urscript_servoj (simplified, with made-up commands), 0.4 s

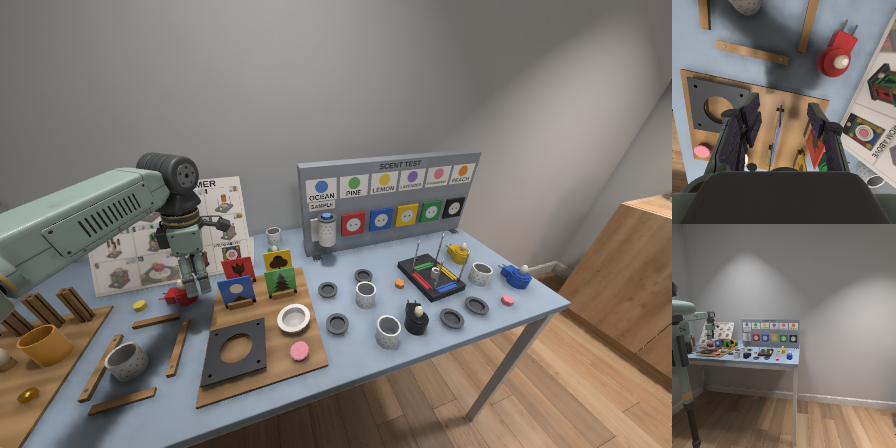R joints -67 116 82 93 68 99 50, 707 157 128, -2 8 -100, 98 20 0, 61. Torso joints 544. Base. Camera 242 -28 499, 82 -27 -51, -31 -95 0
servoj([-1.1675, 2.0161, 1.4354, 1.6250, 1.1806, 1.7264, 0.8706])
rq_move(126)
set_torso([0.544])
set_base([0.000, 0.000, 0.0000])

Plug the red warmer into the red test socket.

servoj([-1.0957, 1.9765, 1.5023, 1.4337, 1.2471, 1.7354, 1.0080])
